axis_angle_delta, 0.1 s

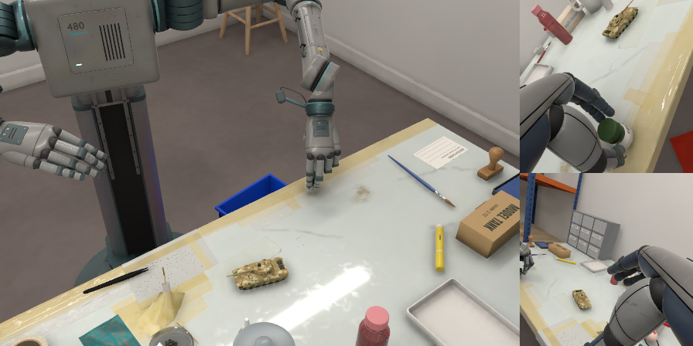R 512 -73 999, -6 59 -81, 66 63 41, 93, tips 15 -10 122, 21 103 119, 4 105 123, -13 105 119, -28 101 98. L 446 398 793, -1 -1 -100, -96 30 0, 38, tips 15 -21 122, 23 -74 123, 6 -74 123, -8 -31 78, -18 -32 69. Camera 1303 -7 1565, -74 24 -63, 32 95 -1

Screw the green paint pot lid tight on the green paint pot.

right position: 0.0 0.0 0.0
left position: 0.1 -0.1 0.1; rotation: 0.00 0.00 1.00 17.5; gripper: 3.8; thumb: 0.0 0.0 0.0; index: 0.0 0.0 0.0; middle: 0.0 0.0 0.0; ring: 0.0 0.0 0.0; little: 0.0 0.0 0.0
